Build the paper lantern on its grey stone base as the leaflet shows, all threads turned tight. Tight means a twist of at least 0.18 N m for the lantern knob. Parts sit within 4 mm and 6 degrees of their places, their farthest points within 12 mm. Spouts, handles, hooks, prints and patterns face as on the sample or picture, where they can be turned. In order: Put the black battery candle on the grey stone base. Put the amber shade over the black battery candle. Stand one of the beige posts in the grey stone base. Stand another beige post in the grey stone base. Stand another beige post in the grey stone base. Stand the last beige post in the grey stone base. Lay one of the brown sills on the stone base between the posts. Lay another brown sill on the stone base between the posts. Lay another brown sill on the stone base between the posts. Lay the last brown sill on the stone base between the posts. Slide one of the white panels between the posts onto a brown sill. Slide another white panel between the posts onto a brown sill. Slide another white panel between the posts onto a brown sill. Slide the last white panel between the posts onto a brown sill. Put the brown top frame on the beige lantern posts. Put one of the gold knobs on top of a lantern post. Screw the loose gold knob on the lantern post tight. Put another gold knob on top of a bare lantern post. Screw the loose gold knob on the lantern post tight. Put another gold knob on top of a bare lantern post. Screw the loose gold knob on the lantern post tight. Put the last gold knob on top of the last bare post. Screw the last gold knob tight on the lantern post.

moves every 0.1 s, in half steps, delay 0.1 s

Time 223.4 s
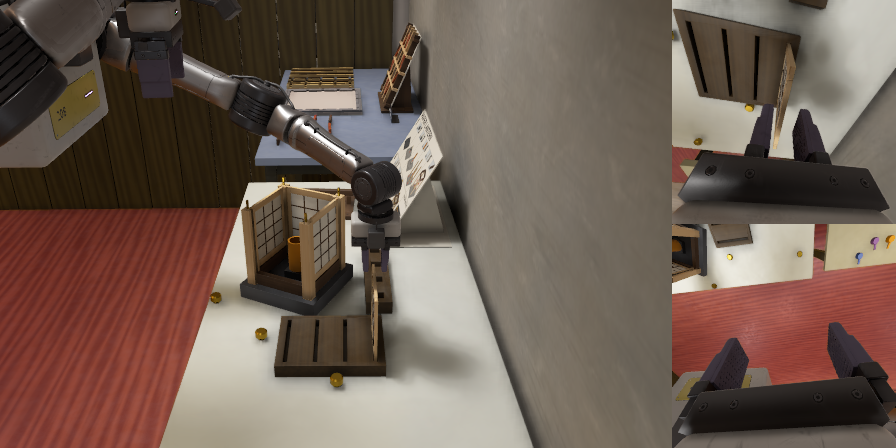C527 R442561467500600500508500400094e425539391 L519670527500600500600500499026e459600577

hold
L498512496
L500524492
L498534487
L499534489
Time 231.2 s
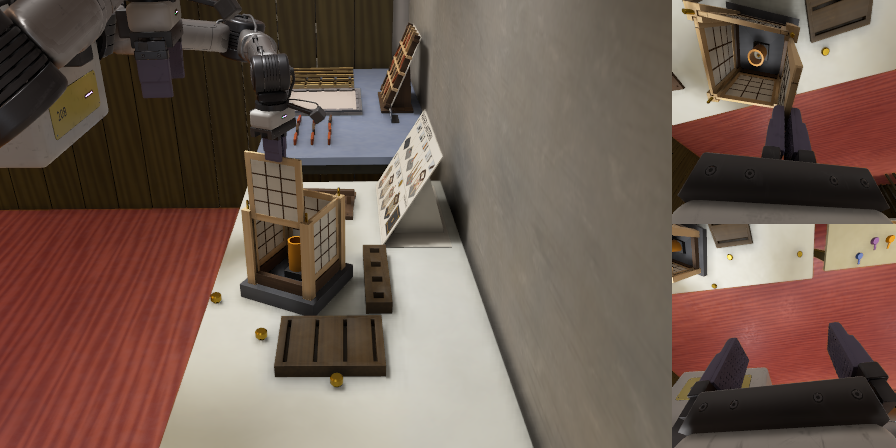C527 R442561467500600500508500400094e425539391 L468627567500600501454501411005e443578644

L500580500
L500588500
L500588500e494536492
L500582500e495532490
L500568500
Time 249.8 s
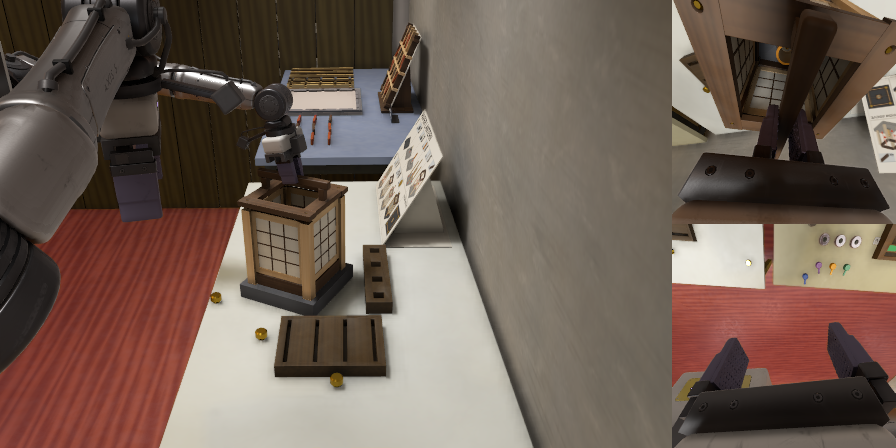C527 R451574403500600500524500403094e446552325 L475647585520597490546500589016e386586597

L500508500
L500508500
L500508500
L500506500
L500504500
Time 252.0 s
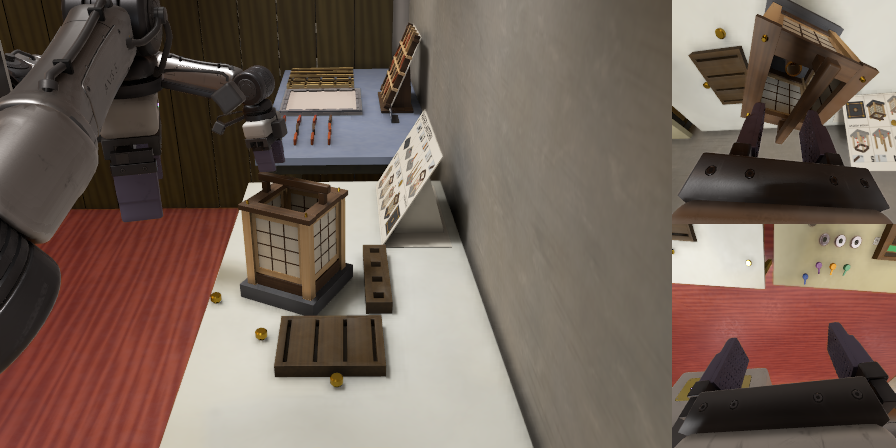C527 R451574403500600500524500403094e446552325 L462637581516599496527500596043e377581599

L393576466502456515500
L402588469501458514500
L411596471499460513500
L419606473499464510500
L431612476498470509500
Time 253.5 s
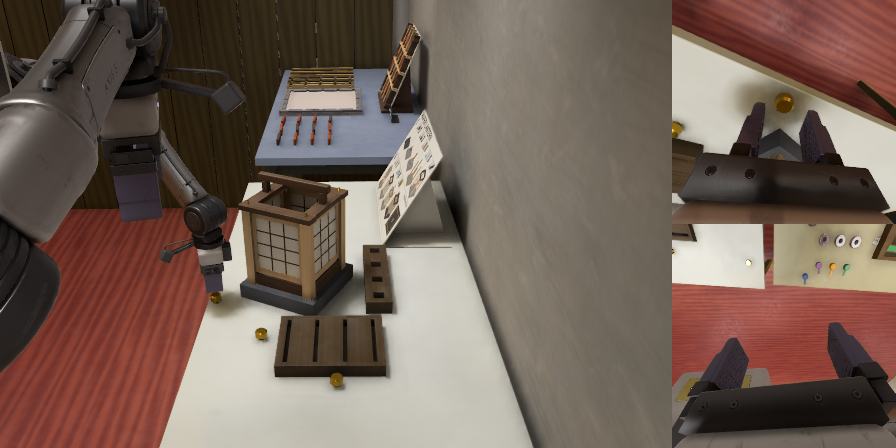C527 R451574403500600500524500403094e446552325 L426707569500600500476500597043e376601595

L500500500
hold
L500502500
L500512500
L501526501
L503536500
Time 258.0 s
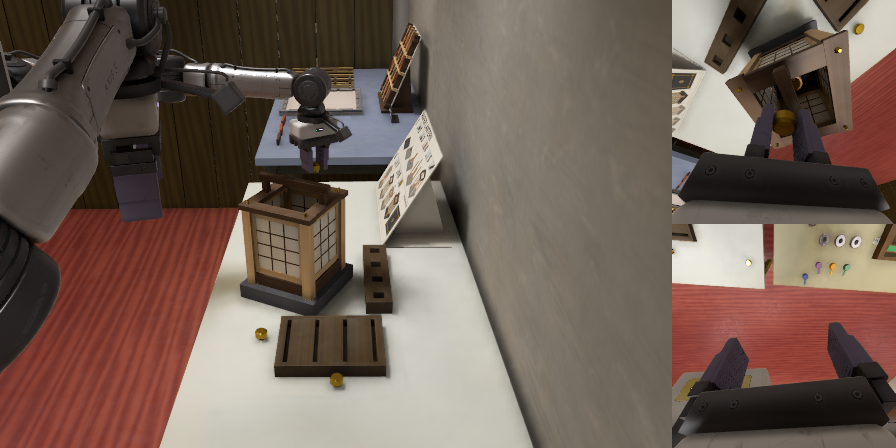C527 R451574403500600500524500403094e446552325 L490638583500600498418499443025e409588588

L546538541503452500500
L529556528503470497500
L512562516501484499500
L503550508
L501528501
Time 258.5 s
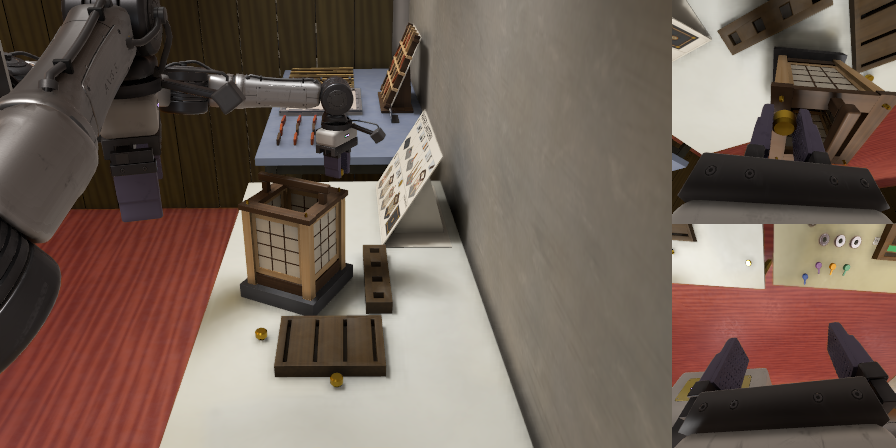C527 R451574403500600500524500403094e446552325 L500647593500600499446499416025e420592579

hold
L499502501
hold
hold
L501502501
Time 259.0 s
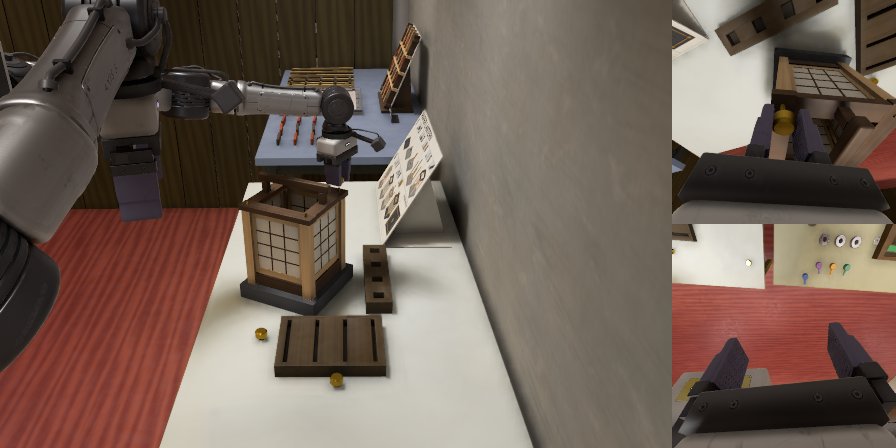C527 R451574403500600500524500403094e446552325 L501651593500600499446500416025e421594578

L502506504
L503510503501500499500e503494500
L501510501e501494501
L500508500e500502500
L499508501
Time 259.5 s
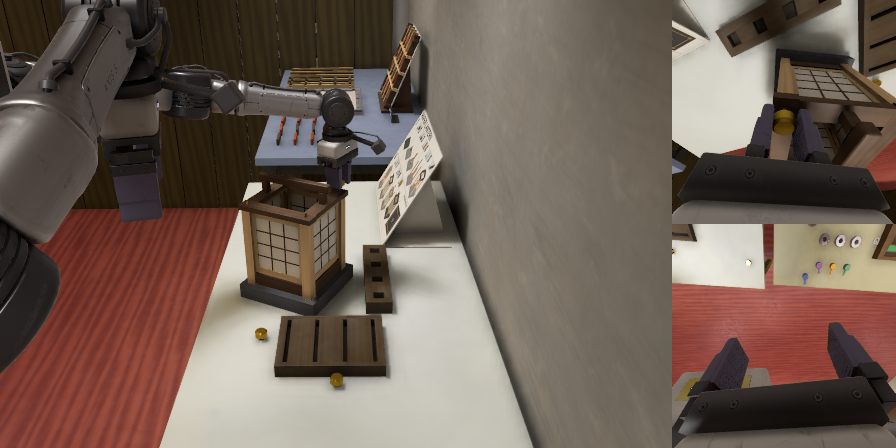C527 R451574403500600500524500403094e446552325 L501653594501600500446500416025e421593578

L500510500
L500510500
L500508500
L500500500
hold
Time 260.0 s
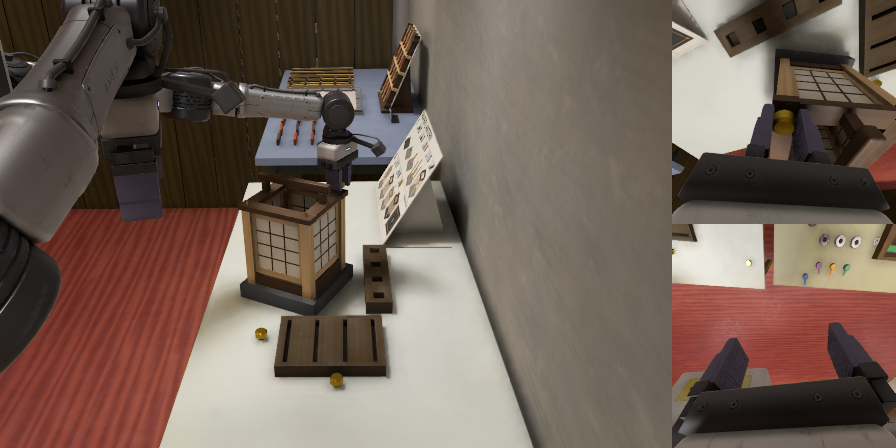C527 R451574403500600500524500403094e446552325 L501654594501600499446500416025e422594578

hold
hold
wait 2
L501500501500548500500
L501502501500596500500
L500502500500618500500
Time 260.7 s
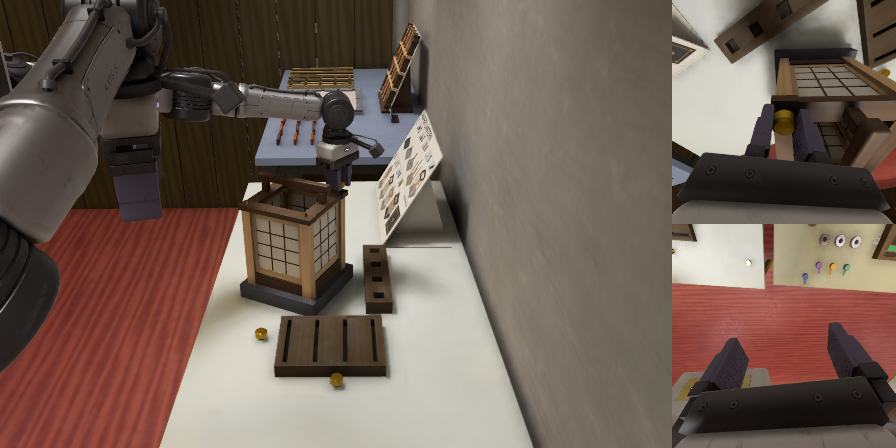C527 R451574403500600500524500403094e446552325 L501654594501600499429500430025e422594578

L500502500500620500500
L500502500500620500500e504496498
L500502500500620500500
L500502500501620499500
L500502500501622499500
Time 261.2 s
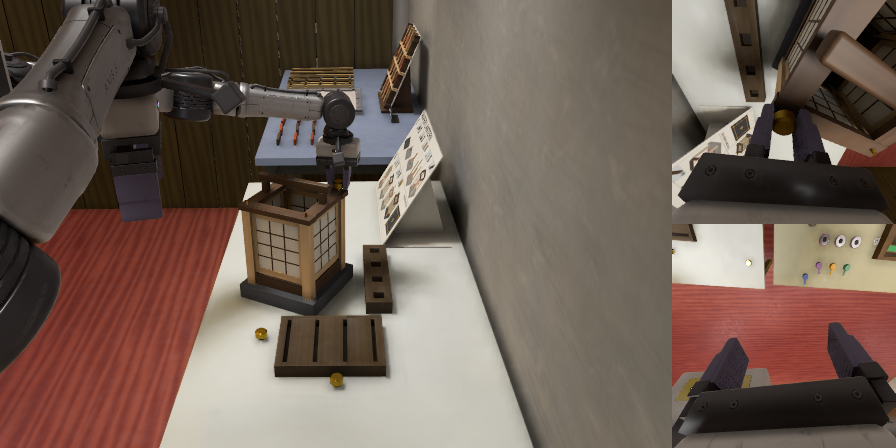C527 R451574403500600500524500403094e446552325 L501654594500600499404501528025e422594577

L500502500501622501500e504492498
L500502500501620501500
L500502500501620499500
L499502501501622499500
L499502501503622500500
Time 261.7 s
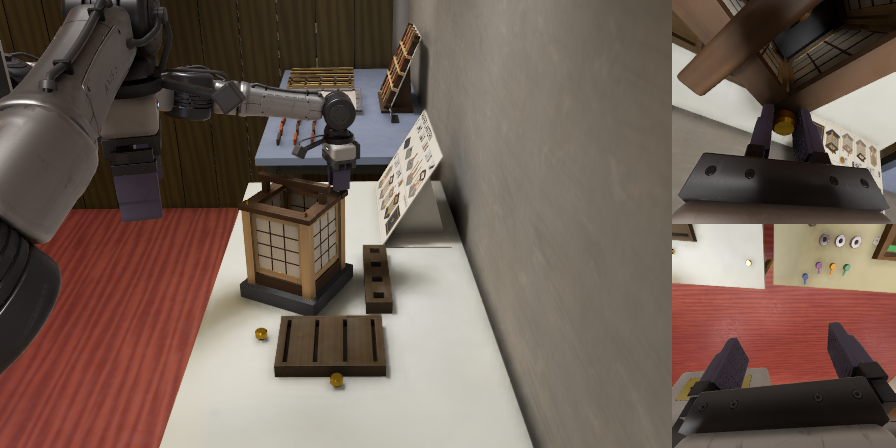C527 R451574403500600500524500403094e446552325 L501654593500600499479501598025e423593577

L501502501503620500500e501496499
L500502500503620500500
L500502500501622499500
L500502500501622499500
L500502503501620499500e500494503
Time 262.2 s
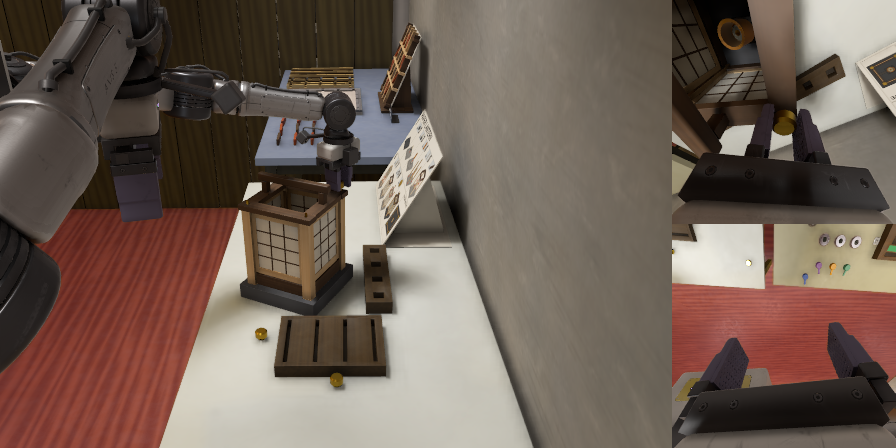C527 R451574403500600500524500403094e446552325 L501654593499600499576501565025e423593577

L501502501501620499500
L500502500501622499500
L500502500501622499500
L499502501501622499500
L500500500501620499500e499494504
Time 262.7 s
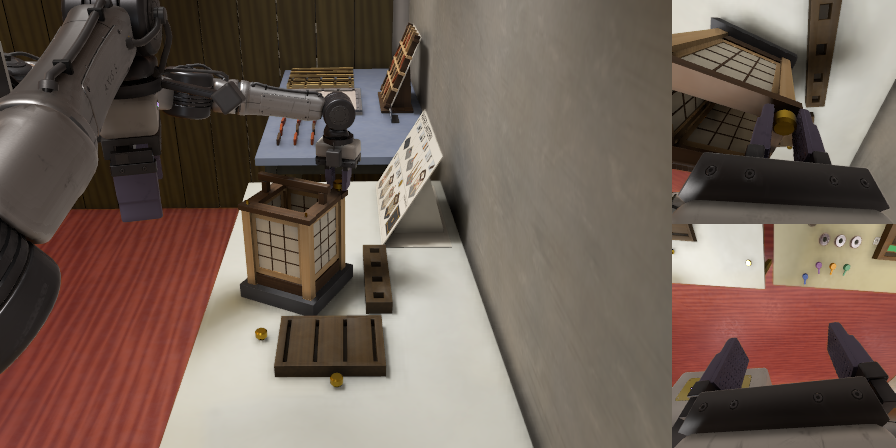C527 R451574403500600500524500403094e446552325 L501654593499600500593501464025e423592577

L500500500501612499500
L501500501501574499500
hold
hold
hold
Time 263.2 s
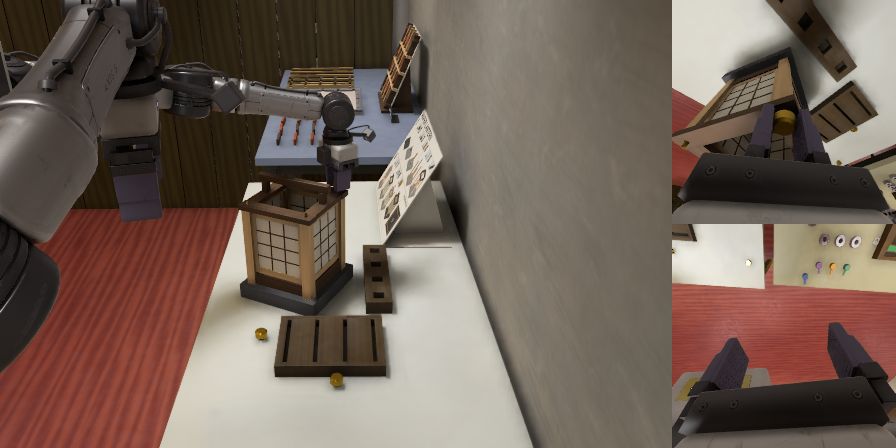C527 R451574403500600500524500403094e446552325 L501654593500600500552500415025e422592578

L501500501501500499510
hold
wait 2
L500502500500500500500
hold
L500500500500474500500
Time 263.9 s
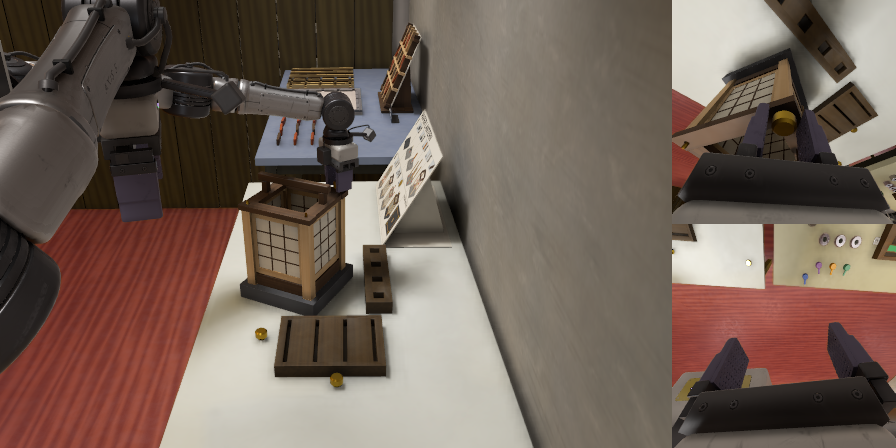C527 R451574403500600500524500403094e446552325 L501654594500600501552500415035e422592578

L500498500500430500500
L500498500500396500500
L500498500500384500500e500496500
L500498500500382500500
L500496500500380500500
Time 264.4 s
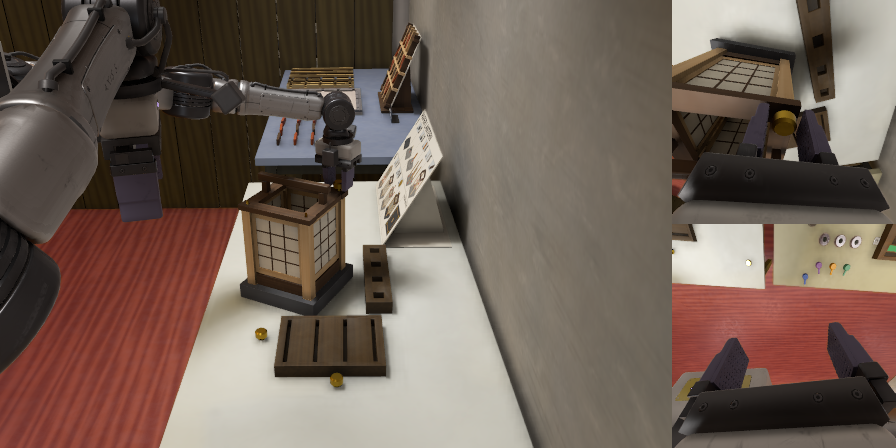C527 R451574403500600500524500403094e446552325 L501654593500600501592500461035e422592578

L500498500500380500500
L500498500500382500500
L500500500500382500500e503494500
L500500500500382500500
L500498500500382500500
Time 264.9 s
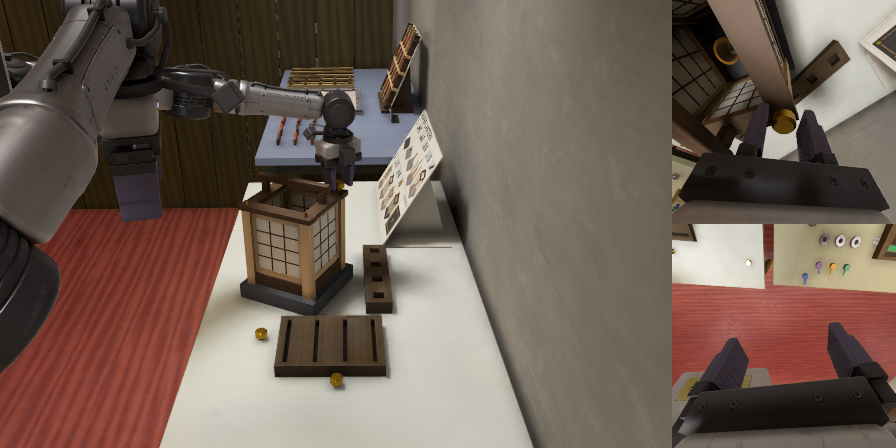C527 R451574403500600500524500403094e446552325 L501654593500600500579500562035e423592578

L500500500500382500500
L499500499500380500500
L500500500500380500500
L500500500500382500500
L501500499500382500500e499500499
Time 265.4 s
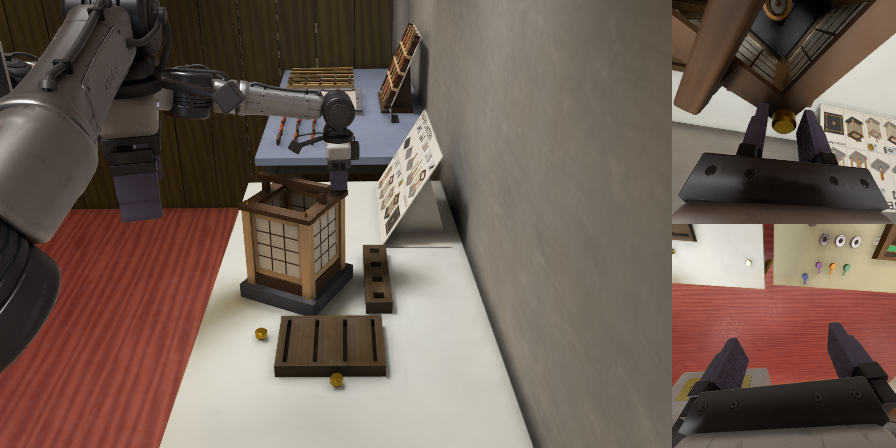C527 R451574403500600500524500403094e446552325 L501653594500600500485500599035e422593578

L500500500500382500500
L500500500500382500500
L500502500500382500500e497502500
L500500500500380500500
L500498500500380500500
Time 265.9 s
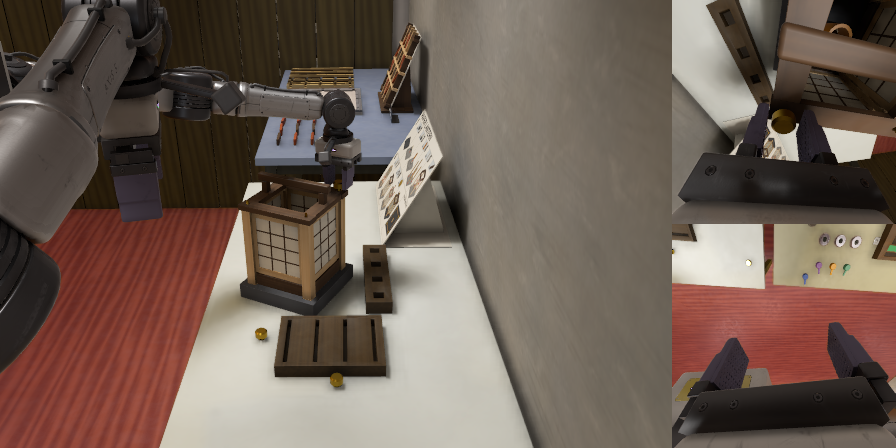C527 R451574403500600500524500403094e446552325 L501654593500600499407500536035e422594577

L500500500500382500500e499500501
L500502500500382500500
L500500500500382500500
L500498500500406500500
L500500500500452500500
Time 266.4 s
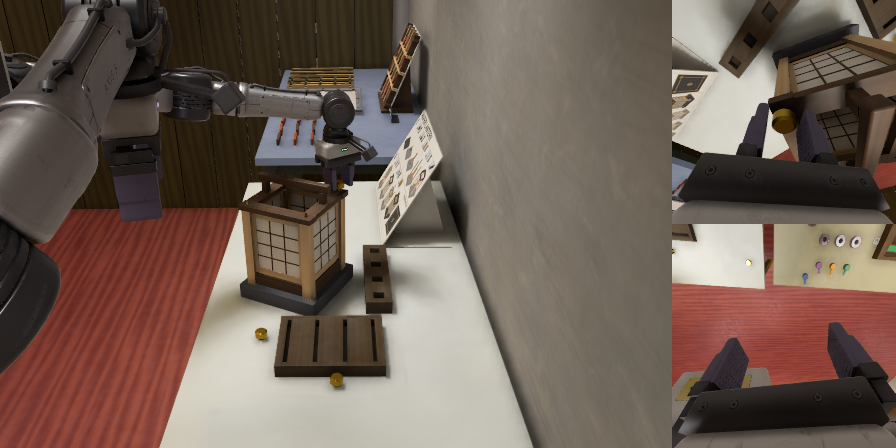C527 R451574403500600500524500403094e446552325 L501653594500600500423500436035e422594578

hold
hold
L500500500500500500480
hold
hold
hold
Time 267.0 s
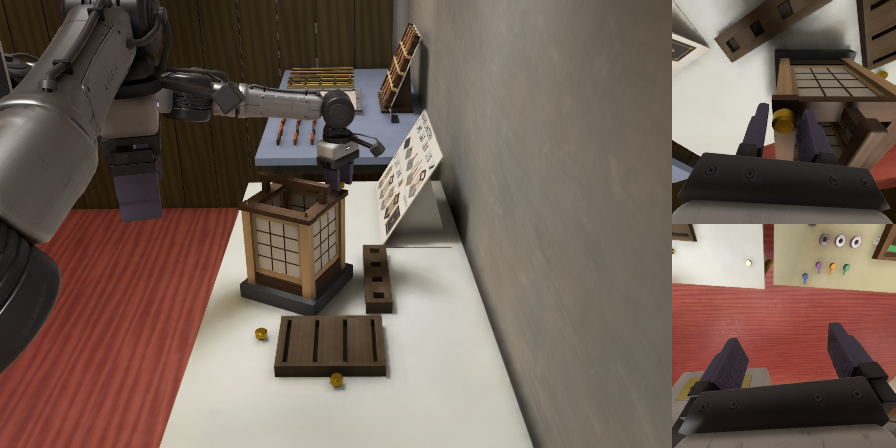C527 R451574403500600500524500403094e446552325 L501653594500600500438500421031e422595577

hold
hold
L500500500500508500500
L500500500500550500500
L500500500500594500500e503494500
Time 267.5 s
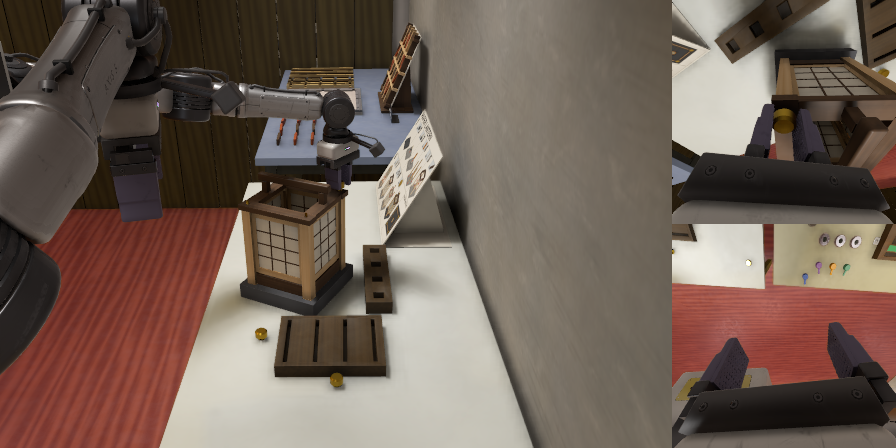C527 R451574403500600500524500403094e446552325 L501653594500600500434500425025e422595577

L500500500500620500500
L500500500500624500500
L500500500500624500500
L500500500500624500500e503492500
L500500500500626500500
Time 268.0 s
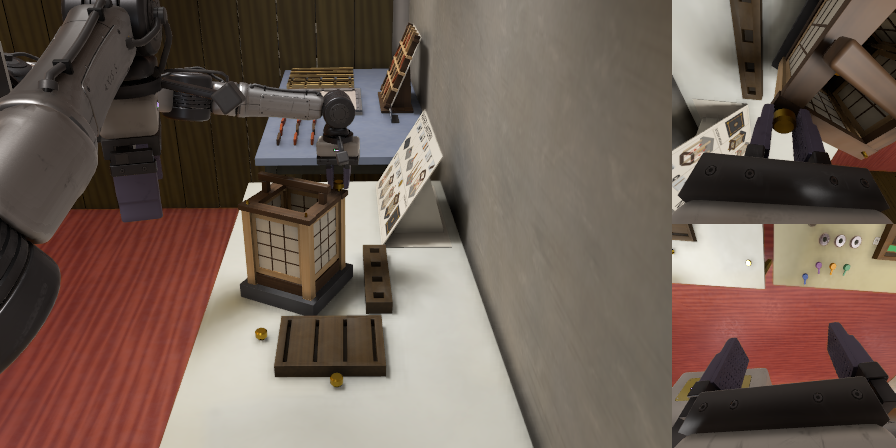C527 R451574403500600500524500403094e446552325 L501653593500600499402501520025e422594577

L499500501500626500500
L499500501500626500500
L499500501503624500500
L500500500503624500500e501494501
L499500501503626500500
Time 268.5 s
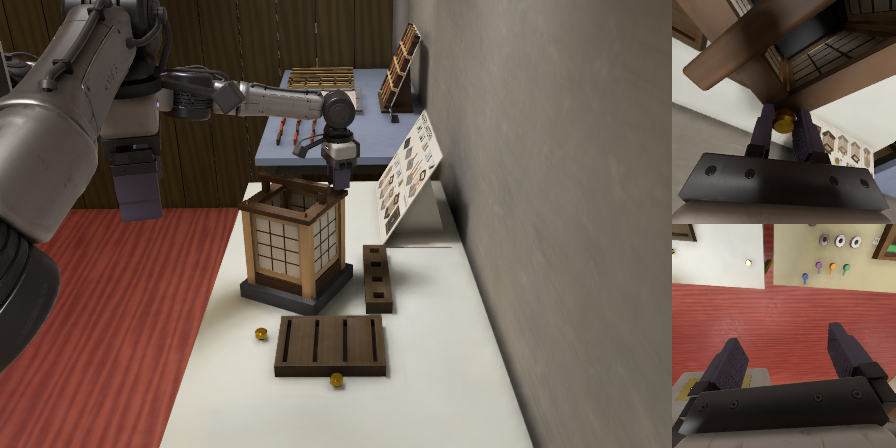C527 R451574403500600500524500403094e446552325 L501653593500600499474501597025e422593577

L500500503503626500500
L500502503503624500500
L500502503503624500500e504492501
L500502503501626499500
L500502503501626499500
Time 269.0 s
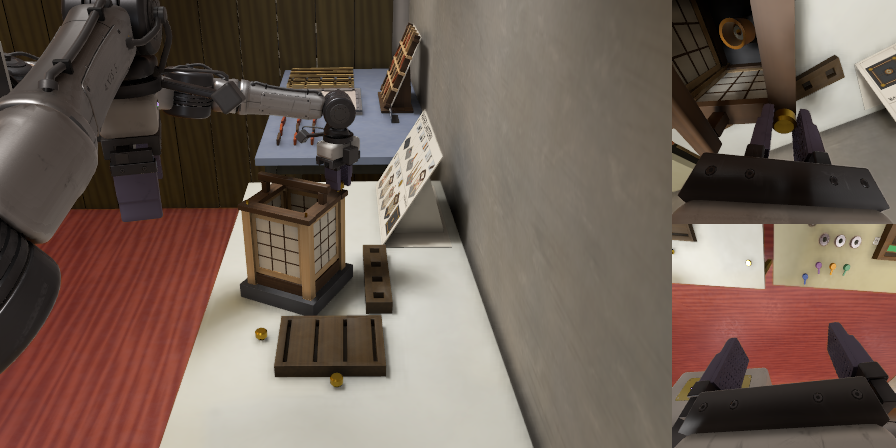C527 R451574403500600500524500403094e446552325 L501653593499600499575501566025e423592577

L501502501501624499500
L500502500501624499500
L500502500501626499500
L500502500501626499500e497496503
L500502500501618499500
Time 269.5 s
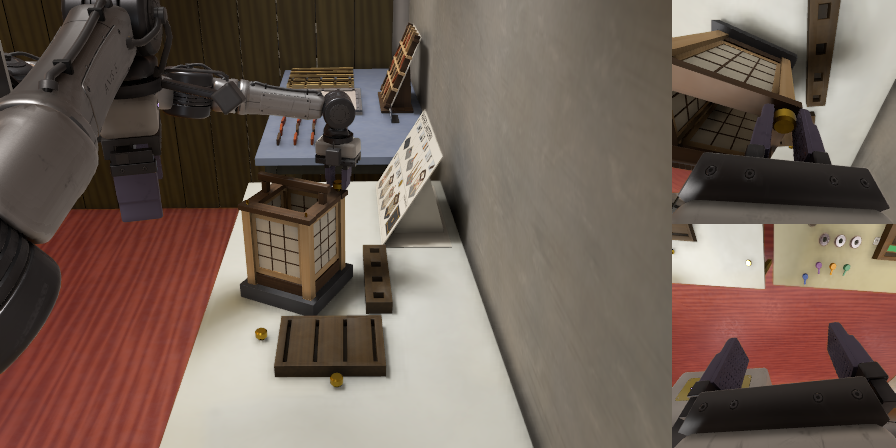C527 R451574403500600500524500403094e446552325 L501654594500600500592500461025e422592578

L500502500501576499500
hold
hold
L501502501500500500500
hold
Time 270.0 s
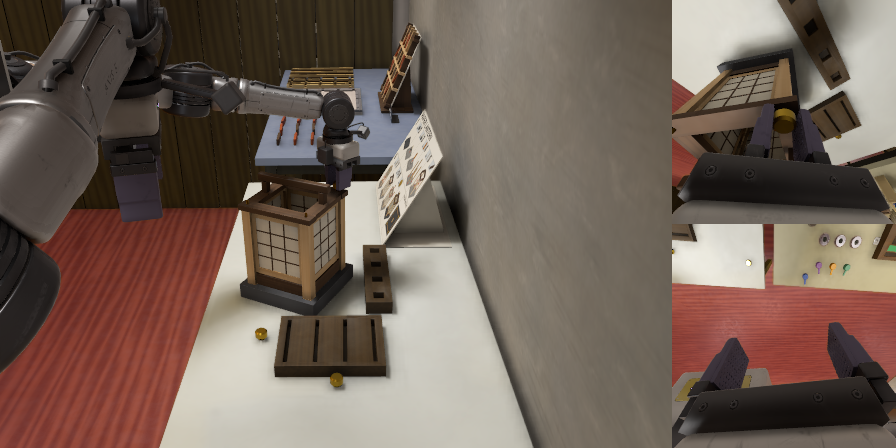C527 R451574403500600500524500403094e446552325 L501654594500600500566500425025e422592578

hold
L501502499501498499510
hold
hold
hold
L500498500500500500500
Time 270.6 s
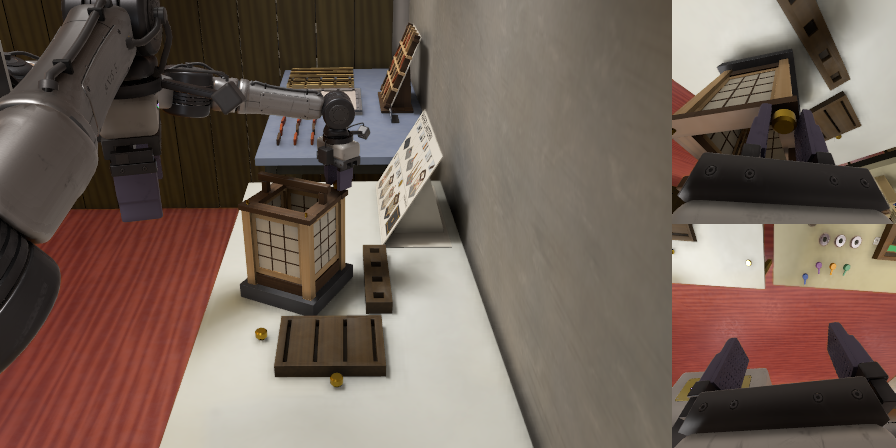C527 R451574403500600500524500403094e446552325 L501654594500600500566500425035e422592578

L500498500
L500498500500492500500
L500500500500454500500
L500500500500412500500
L500500500500390500500e503498500
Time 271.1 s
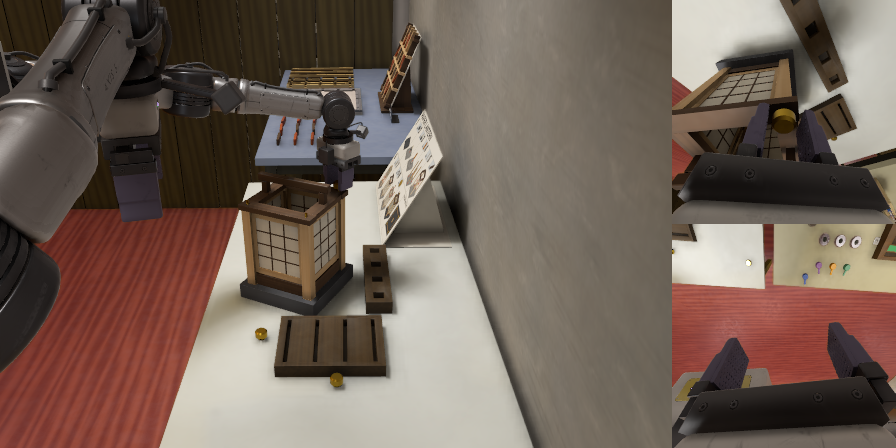C527 R451574403500600500524500403094e446552325 L501654594500600501575500434035e422592578

L500500500500386500500
L500500500500384500500
L500500500500384500500
L499502499500384500500e500500500
L500500500500386500500
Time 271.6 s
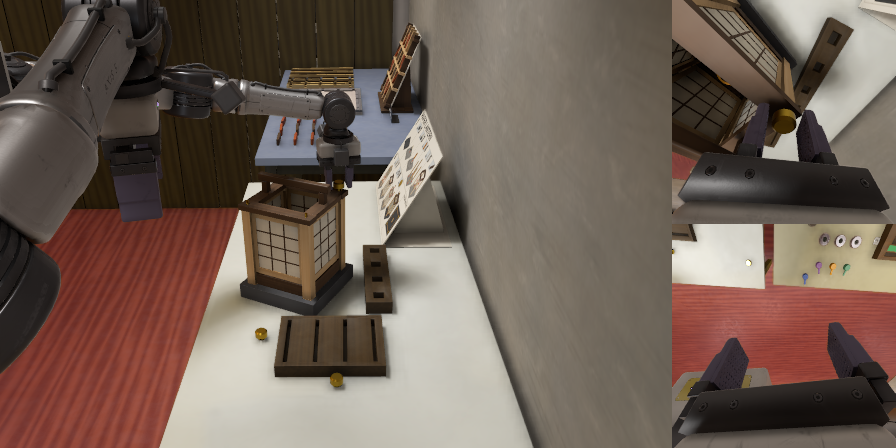C527 R451574403500600500524500403094e446552325 L501654594500600500596500528035e422592578

L500500500500386500500
L500500500500384500500
L499500499500384500500e501500501
L500500500500384500500
L501500501500386500500
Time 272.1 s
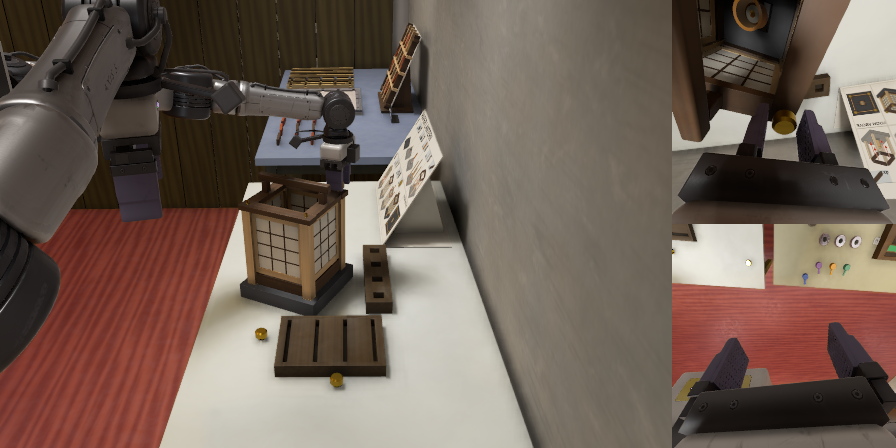C527 R451574403500600500524500403094e446552325 L501654593500600500526500597035e422593578

L500502500500386500500
L499500499500384500500e500498503
L500498500500384500500
L501498501500384500500
L500500500500384500500
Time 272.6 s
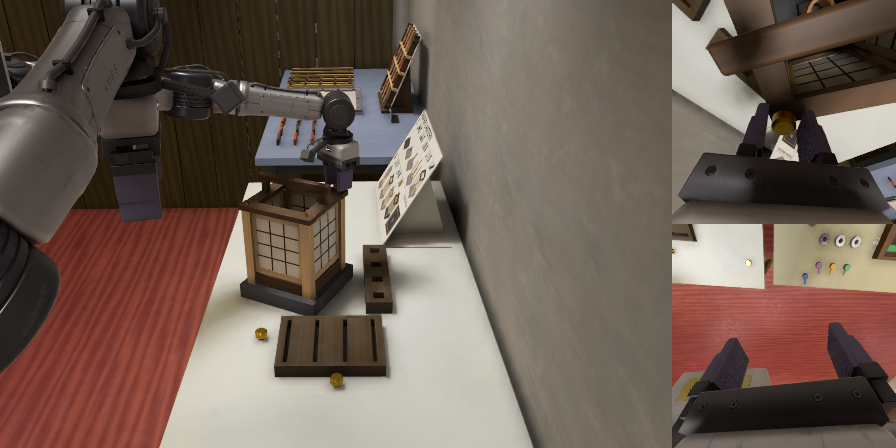C527 R451574403500600500524500403094e446552325 L501654593500600500431500572035e422593578

L499502499500384500500
L500500500500386500500e497500500
L500500500500386500500
L501500501500386500500
L500502500500384500500
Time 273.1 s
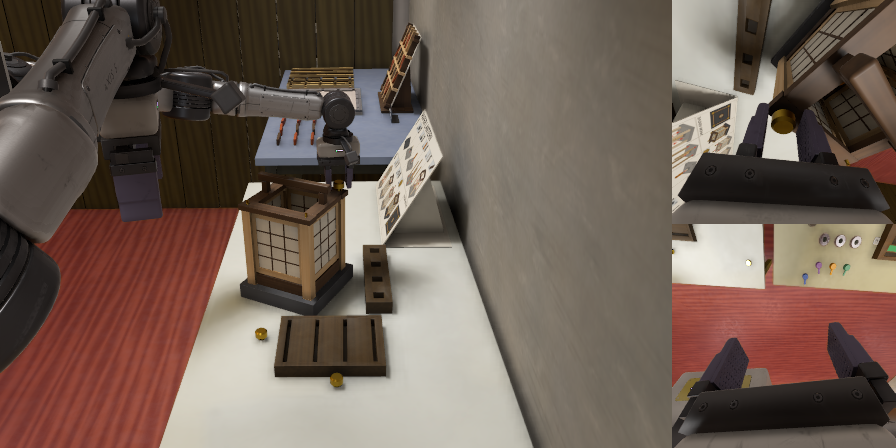C527 R451574403500600500524500403094e446552325 L501654594500600500402500478035e422594577

L500500500500392500500e497502500
L500500500500430500500
L500498500
hold
hold
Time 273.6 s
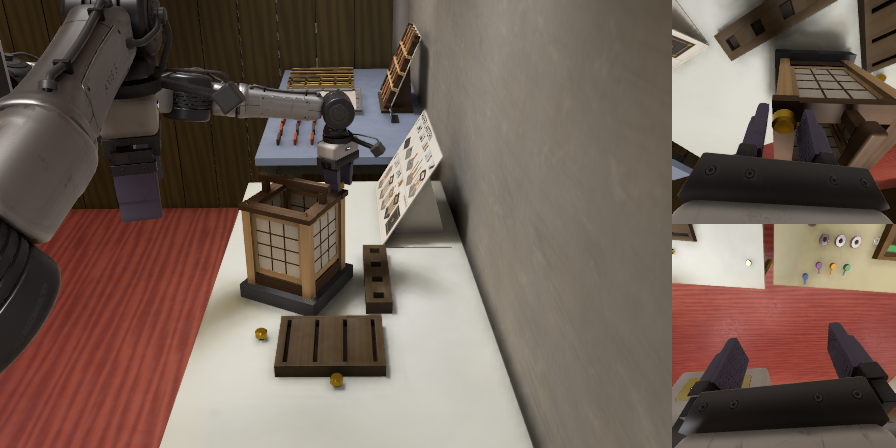C527 R451574403500600500524500403094e446552325 L501654594500600500441500419035e422595577

L500500500500500500479
hold
hold
hold
hold
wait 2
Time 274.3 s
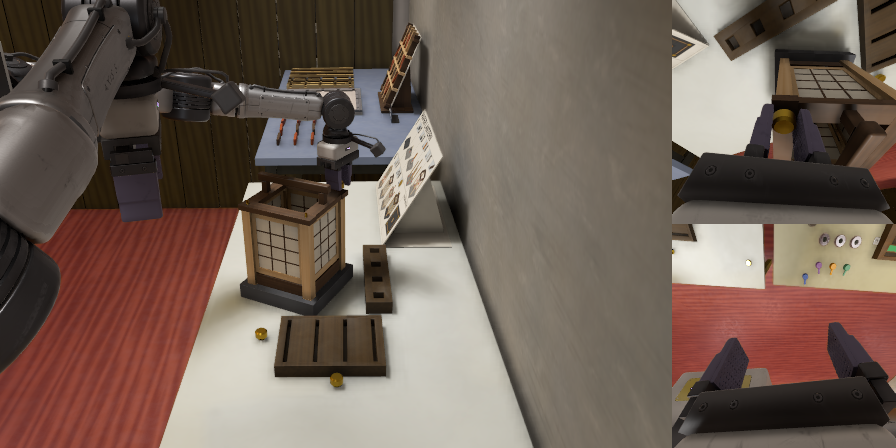C527 R451574403500600500524500403094e446552325 L501654593500600500441500419026e422595577

hold
L500500500500508500500
L500500500500550500500
L500500500500594500500
L500500500500618500500e501492501
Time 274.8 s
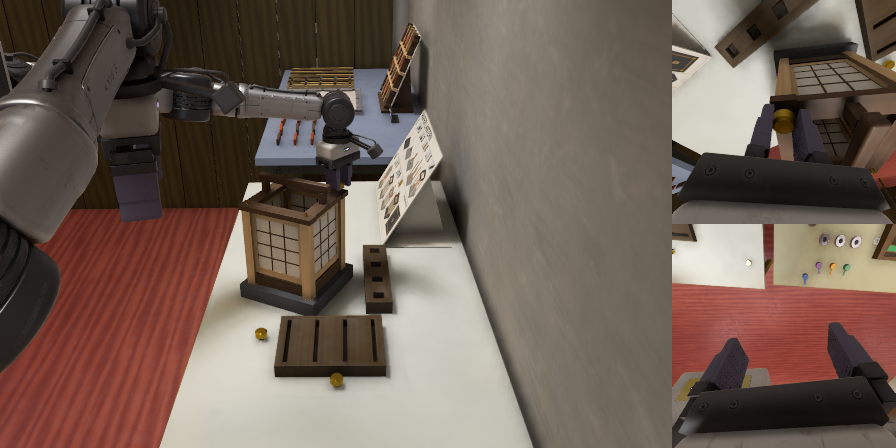C527 R451574403500600500524500403094e446552325 L501654593500600499424500435025e422595577

L500500500500624500500
L500500500500626500500
L500500500500626500500
L500500500500626500500
L500500500500620500500e503492500
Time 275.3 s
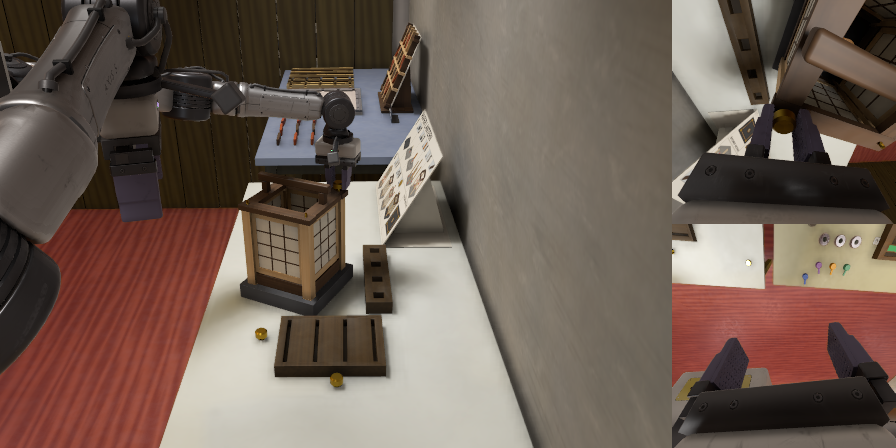C527 R451574403500600500524500403094e446552325 L501654593500600499408501538025e422594578

L500500500500592500500
L499500501500560500500
L499500501500544500500
L499500501501542501500
L500500500501542501500
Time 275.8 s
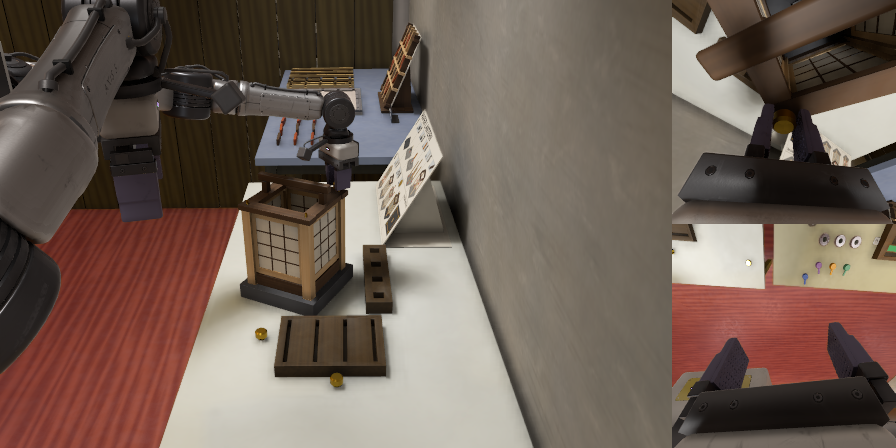C527 R451574403500600500524500403094e446552325 L501654593500600499451501587025e422593578

L500500500501542501500
L501500501501540501500
L500500503500540500500
L499500501501540499500
L499500501503542500500
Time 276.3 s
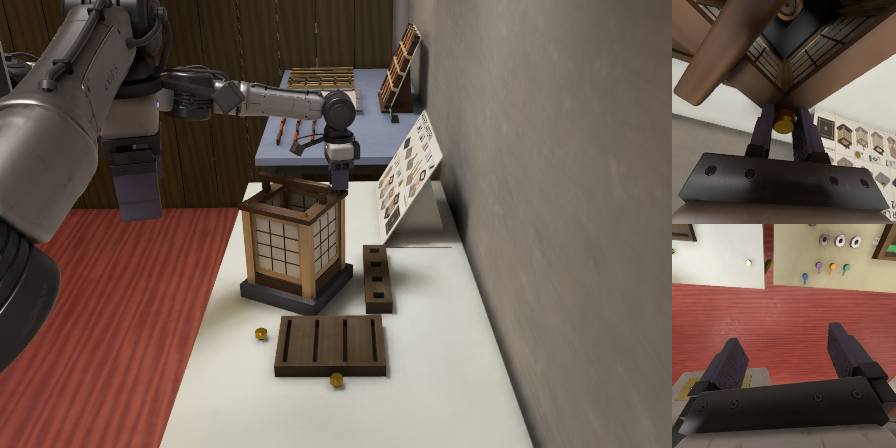C527 R451574403500600500524500403094e446552325 L501654593500600499486501599025e423593577

L500500500501542501500
L501500501501546501500
L501500501503574500500e503492500
L499500501501598499500
L499500501501588499500
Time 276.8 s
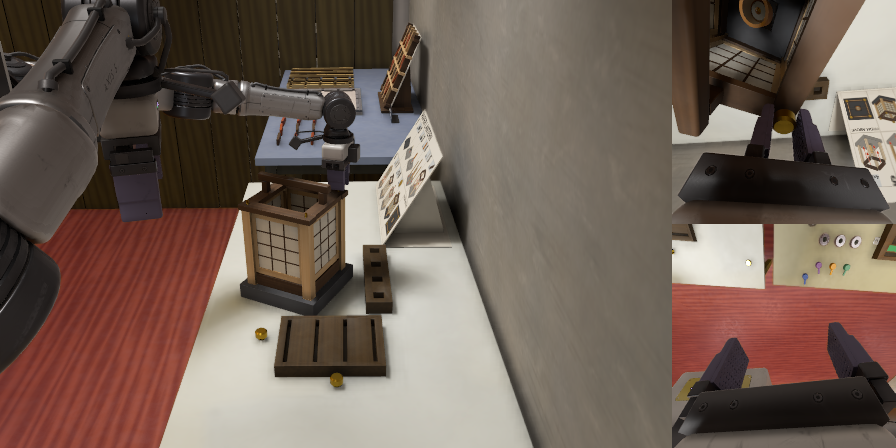C527 R451574403500600500524500403094e446552325 L501654593499600499537501593025e423593577

L500500503503562500500
L501500501503546500500
L501500501503540500500
L501500501501540499500
L501502501501546499500
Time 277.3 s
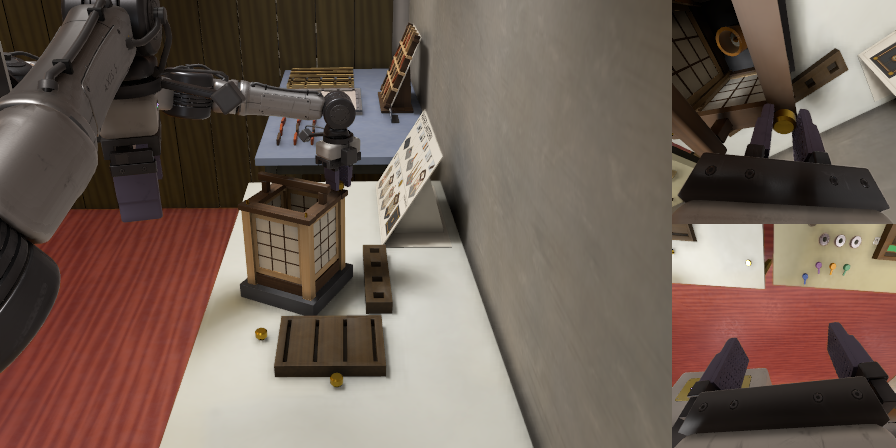C527 R451574403500600500524500403094e446552325 L501654593499600500578501562025e423593577

L501504501501574499500
L501508501501604499500e501496501
L500510500501622499500e503494503
L500512500501620499500
L499514499501592499500
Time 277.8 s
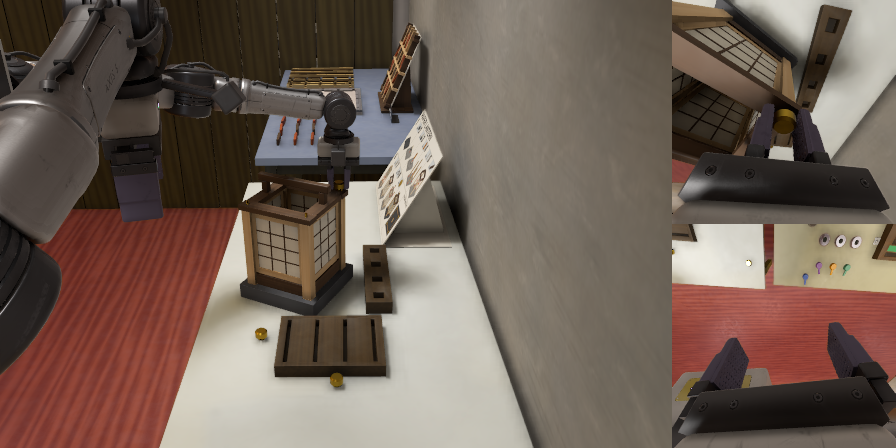C527 R451574403500600500524500403094e446552325 L501654594499600500599501486025e423592577

L499514499501562499500
L499516499501546499500
L497516500501542499500
L497516500501540499500
L497516500501538499500
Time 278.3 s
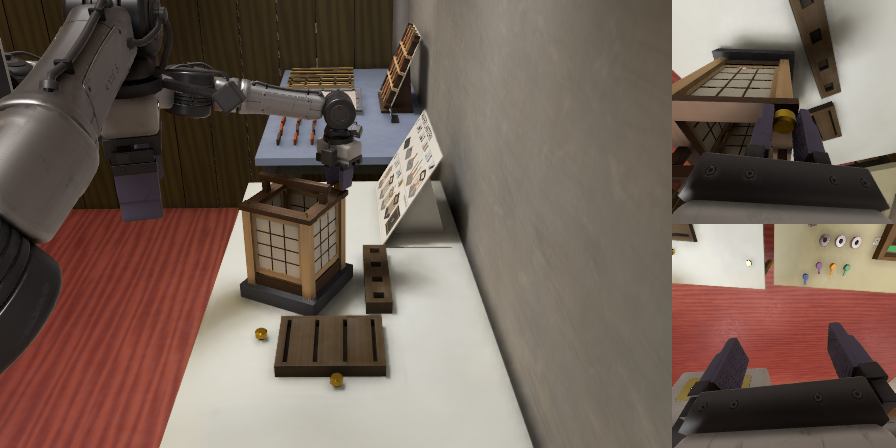C527 R451574403500600500524500403094e446552325 L501654594500600500578500438025e423592577

L497510497500524500500
L497502497500510500500
hold
hold
hold
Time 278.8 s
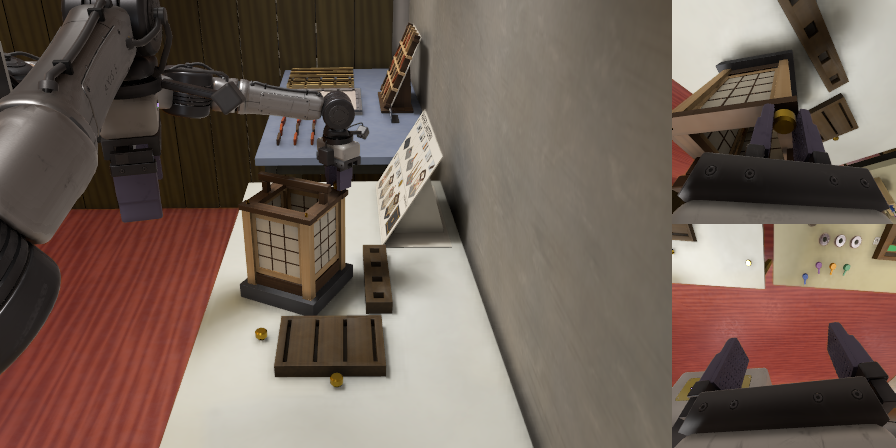C527 R451574403500600500524500403094e446552325 L501654594501600501568500427025e422592578

L499500499500498500510
hold
hold
hold
L501500501
hold
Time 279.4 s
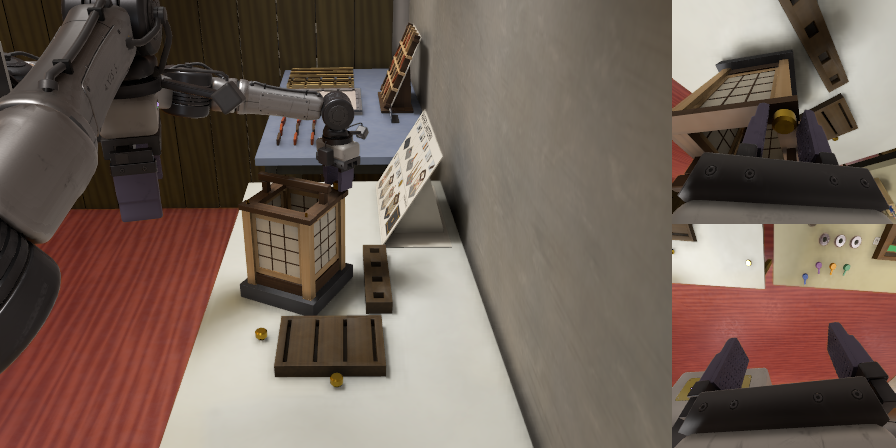C527 R451574403500600500524500403094e446552325 L501654593501600501569500427035e422592578

L500500500500476500500
L500500500500432500500
L500500500500400500500e501500499
L500500500500388500500
L500500500500386500500
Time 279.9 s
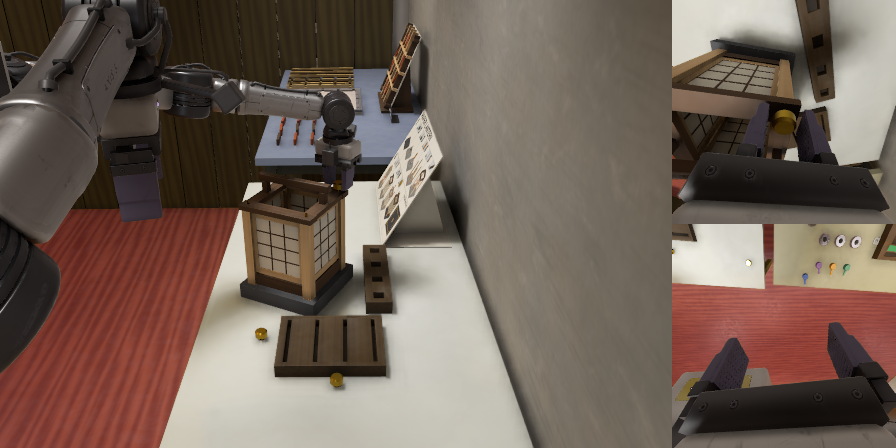C527 R451574403500600500524500403094e446552325 L501654594500600501592500460035e422592578

L499502499500386500500e503498500
L499502499500386500500
L500500500500386500500
L500500500500386500500
L500500500500384500500
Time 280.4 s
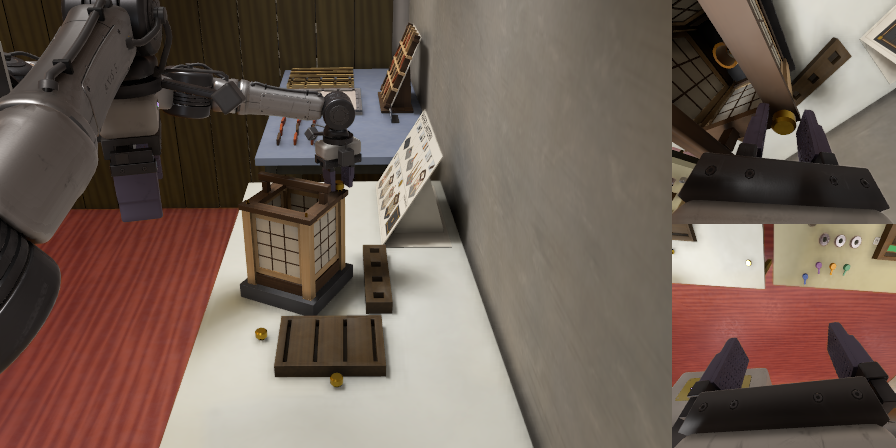C527 R451574403500600500524500403094e446552325 L501654594500600501582500557035e422592578

L500500500500384500500e503496500
L500500500500386500500
L500498500500386500500
L500500500500386500500
L500500500500386500500
